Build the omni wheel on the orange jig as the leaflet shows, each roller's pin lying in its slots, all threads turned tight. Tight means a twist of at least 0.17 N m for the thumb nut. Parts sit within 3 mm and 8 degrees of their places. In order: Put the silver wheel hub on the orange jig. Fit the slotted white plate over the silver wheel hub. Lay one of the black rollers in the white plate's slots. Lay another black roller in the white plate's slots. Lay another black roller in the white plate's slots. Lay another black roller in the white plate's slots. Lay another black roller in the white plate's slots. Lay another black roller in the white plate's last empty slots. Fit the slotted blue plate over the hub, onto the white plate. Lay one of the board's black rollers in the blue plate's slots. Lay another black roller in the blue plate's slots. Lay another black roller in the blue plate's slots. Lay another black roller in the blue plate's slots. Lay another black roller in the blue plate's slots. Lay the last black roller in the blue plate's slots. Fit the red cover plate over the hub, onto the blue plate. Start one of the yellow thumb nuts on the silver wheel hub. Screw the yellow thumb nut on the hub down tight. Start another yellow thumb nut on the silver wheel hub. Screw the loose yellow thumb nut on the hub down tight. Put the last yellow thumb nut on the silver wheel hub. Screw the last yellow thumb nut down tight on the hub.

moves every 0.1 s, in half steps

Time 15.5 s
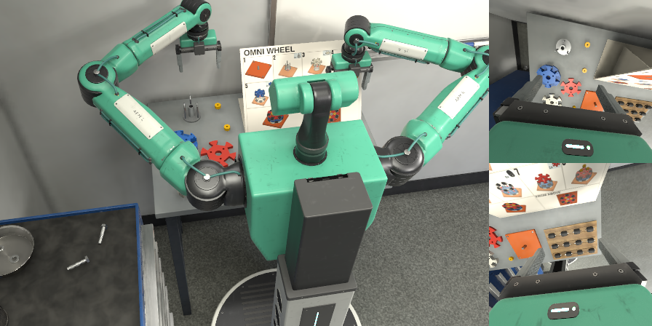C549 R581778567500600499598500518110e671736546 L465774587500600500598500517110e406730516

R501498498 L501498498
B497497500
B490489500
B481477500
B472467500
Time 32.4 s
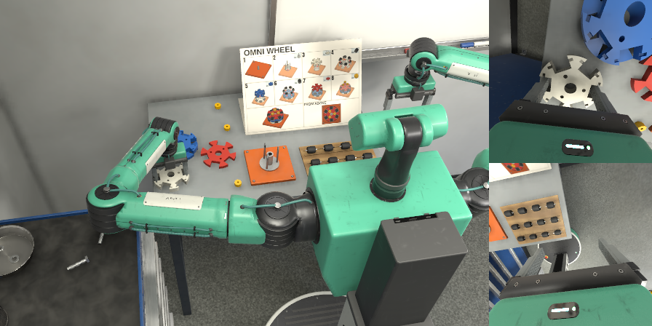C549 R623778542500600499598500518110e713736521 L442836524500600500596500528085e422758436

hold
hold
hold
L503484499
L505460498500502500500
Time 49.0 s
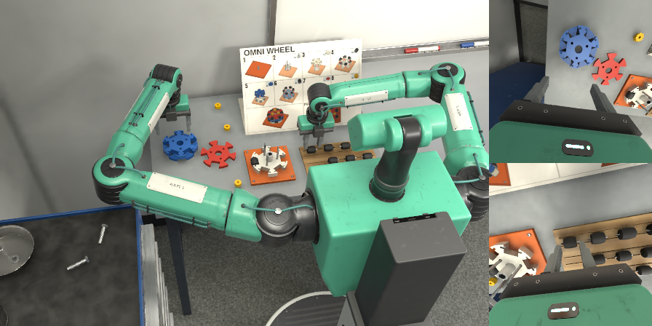C549 R559828551500600499598500518035e651755551 L446800542500600500598500517084e424749451

R503502499
R500508500
R500516500
R503518499
R503514497
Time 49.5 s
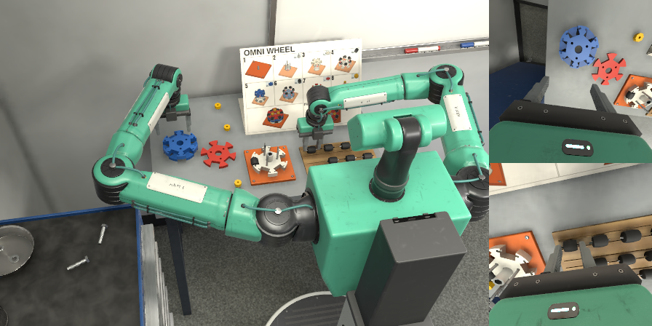C549 R559831551500600499598500517035e651757551 L446800542500600500598500517084e424749451

R503506497
R501500498
hold
hold
R503498499500500500478
hold
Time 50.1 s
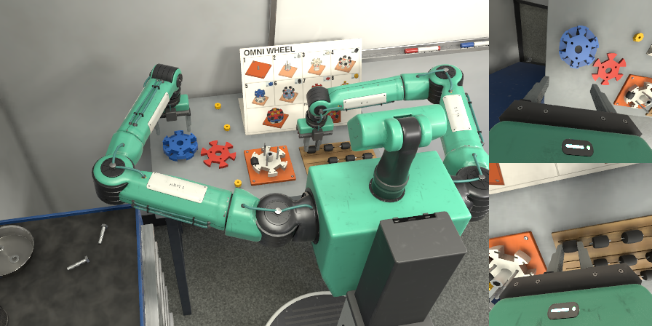C549 R559832551500600499598500517027e650757551 L446800542500600500598500517084e424749451

hold
hold
R498488499500498500500
R493468502500494500500
R473458513500488500500
R443462529500480500500
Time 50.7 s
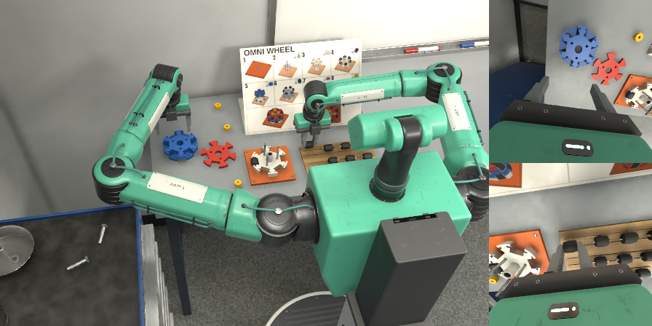C549 R554826553500600498597500524027e648755551 L446800542500600500598500517084e424749451

R418472539500474500500
R406480536502470501500
R405484518502470501500
R404484492502472501500
R408488466502472501500
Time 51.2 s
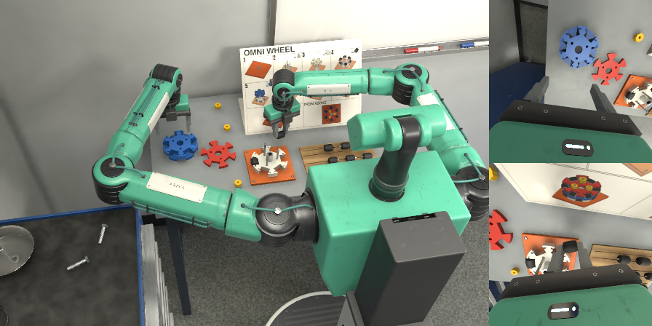C549 R529821558501600498588500548027e624755549 L446800542500600500598500517084e424749451

R414492445502470501500
R430500442501472503500
R449514450501478503500
R472520467501486503500
R489512485500492500500
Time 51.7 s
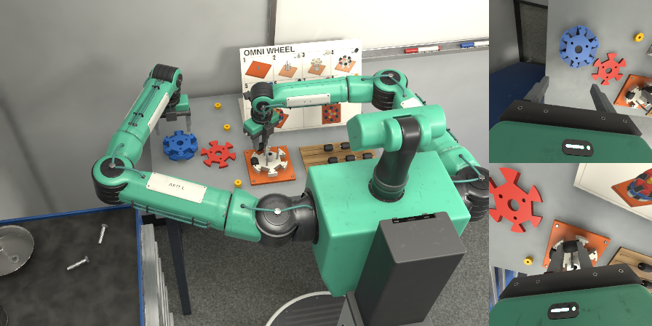C549 R515824546500600499577500564027e608757544 L446800542500600500598500517084e425749451

R500502496500498500500
hold
hold
R503502499
R502506501
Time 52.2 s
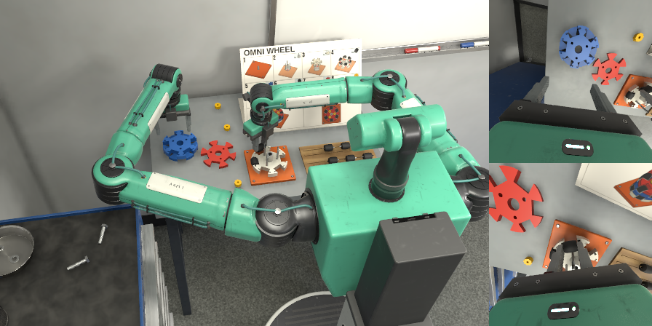C549 R515824546500600499576500565027e608757544 L446800542500600500598500517084e425749451

R502512501
R503516499
R503516499
R503512499
hold
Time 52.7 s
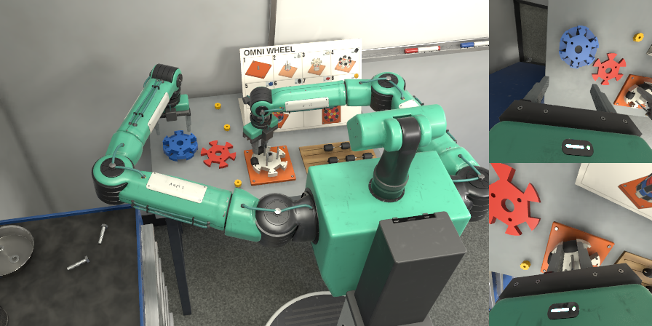C549 R515828546500600499576500565027e607759544 L446800542500600500598500517084e425749451

hold
hold
R501498498500500500510
R503498499500500500508
hold
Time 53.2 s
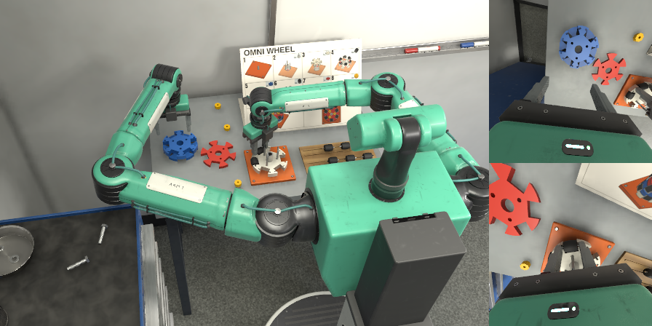C549 R515828546500600499576500565035e607759544 L446800542500600500598500517084e425749451

R503498497
R501486496
R501466498500502500500
R503438499500508500500
R504414500500516500500
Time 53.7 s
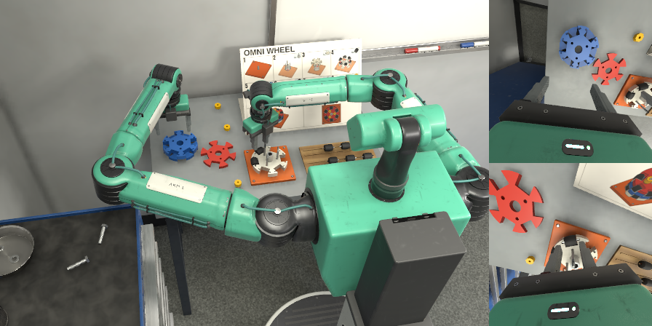C549 R515822546500600499578500563035e608756544 L446800542500600500598500517084e425749451

R519408490500520500500
R548426476500520500500
R575456463500520500500
R590490458500520500500e578482520
R596514454500520500500e579494518
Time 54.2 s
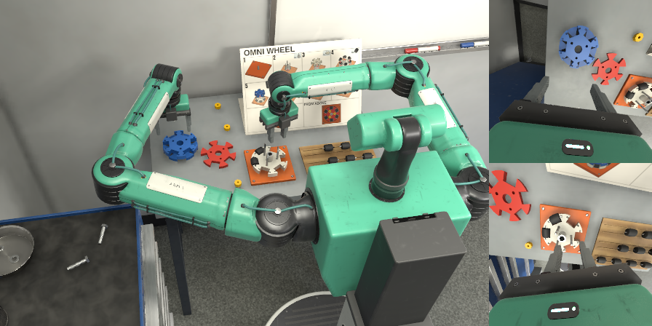C549 R530807539500600500589500546035e621746547 L446800542500600500598500517084e425749451

R596528452498520499500e578506516
R594534453498522499500e581510513
R591538454498522499500
R591542454498520499500
R589548455498520499500
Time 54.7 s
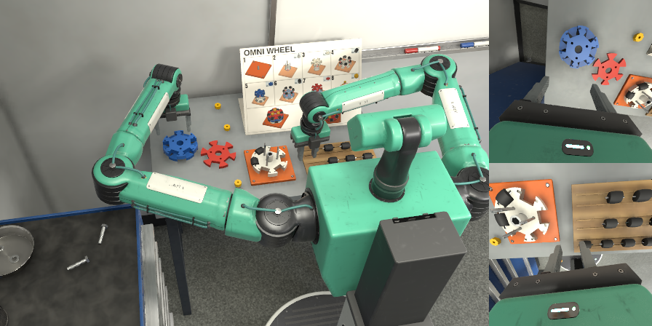C549 R554817527500600499596500528035e642748550 L446800542500600500598500517084e424749451

R575554463498520499500
R551554473500516500500 L503498499
R530542484500510500500
R514520492
hold
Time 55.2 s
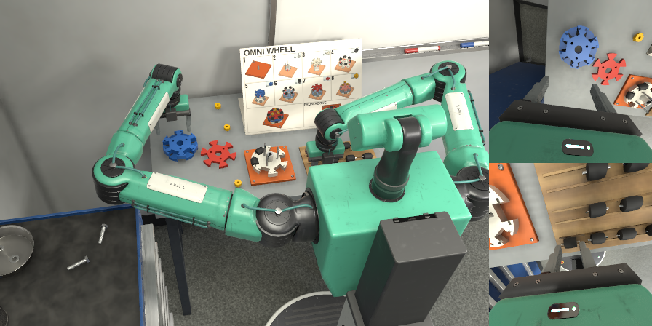C549 R564827522500600499598500518035e651754550 L446800542500600500598500517084e425749451

hold
hold
R501506498
R501514498501502498500
R503520499
R503520499
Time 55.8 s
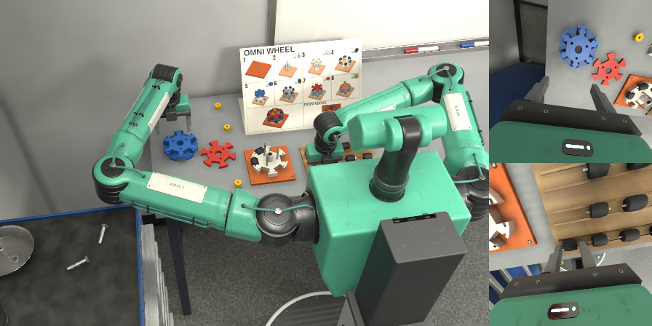C549 R564831523501600499598499517035e650755551 L446800542500600500598500517084e425749451

R503512499
hold
hold
R501498498500500500478
hold
hold
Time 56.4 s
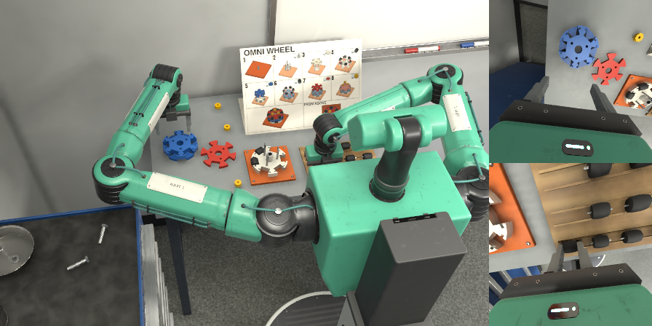C549 R564832523501600499598499517027e650756551 L446800542500600500598500517084e425749451

hold
R501496496
R496478494499504502500
R486460486499508502500
R460456465500516500500
R433466446500524500500e415480499
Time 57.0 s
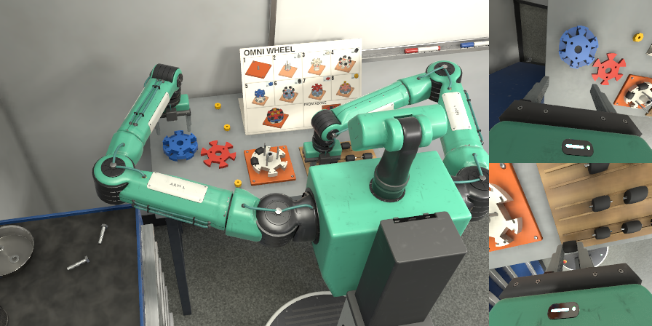C549 R561826521500600499599500513027e646753551 L446800542500600500598500517084e425749451

R412476446500528500500
R404482460500528500500
R405486491501528503500
R404486520501528503500
R407490545499528502500
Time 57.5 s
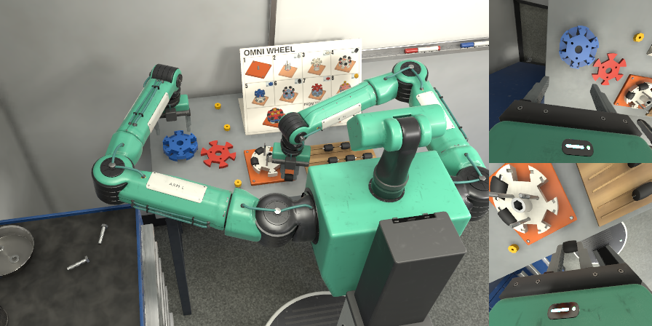C549 R537821512501600499599499488027e620751548 L446800542500600500598500517084e425749451

R413496556499528502500
R432508553501526503500
R453520542502520501500
R478516524502510501500
hold
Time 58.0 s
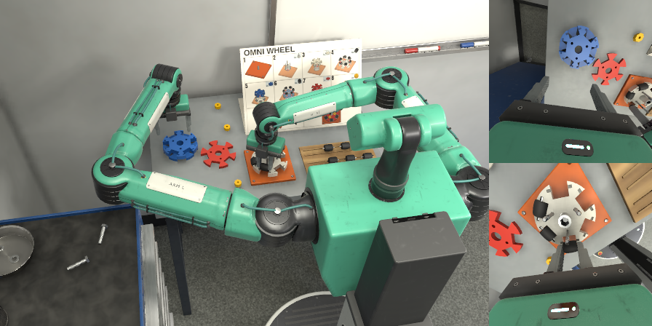C549 R518823524501600498594499466027e609755544 L446800542500600500598500517084e425749451

hold
hold
hold
hold
R503504499
R503508499
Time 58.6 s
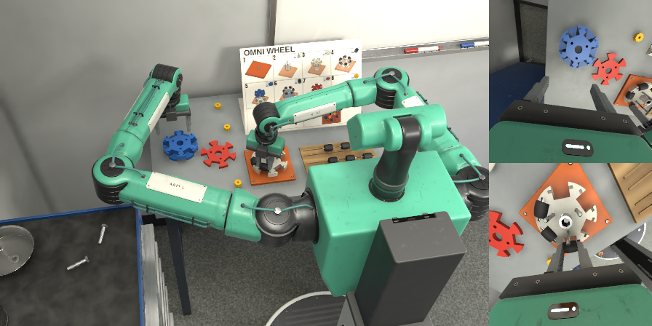C549 R518824524500600499594499466027e609755544 L446800542500600500598500517084e425749451

R503514499
R503516499
R503516499
R503512499
R503506499
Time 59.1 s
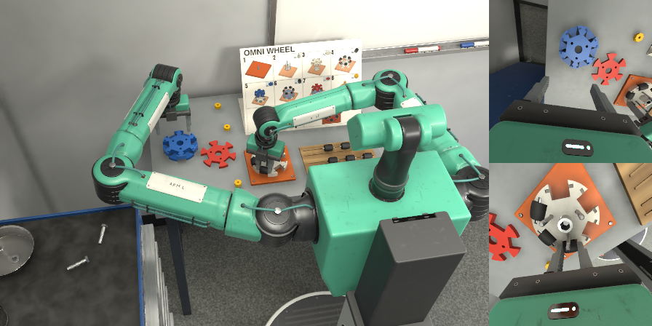C549 R518828525500600499594499466027e609757544 L446800542500600500598500517084e425749451

R503502497502500501500
hold
hold
R503498499500500500510
R503498499500500500508
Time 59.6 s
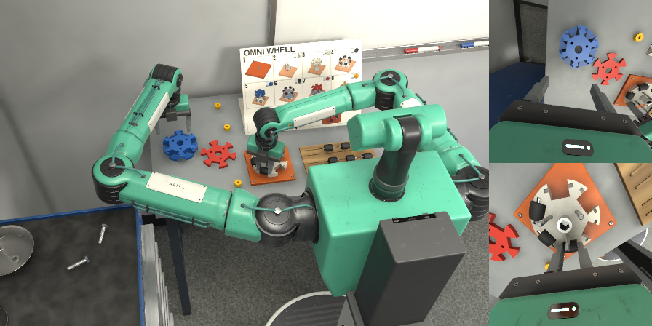C549 R518828524500600499594500466035e609757544 L446800542500600500598500517084e425749451

hold
hold
R501494498
R503476499500498500500
R503452499500496500500
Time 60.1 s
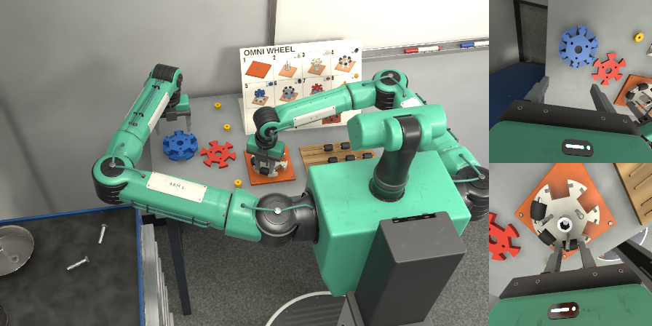C549 R518828524500600499594500467035e609756544 L446800542500600500598500517084e425749451

R504422500500490500500
R511404500500482500500
R540418507500480500500
R575448517500480500500
R597484525500480500500
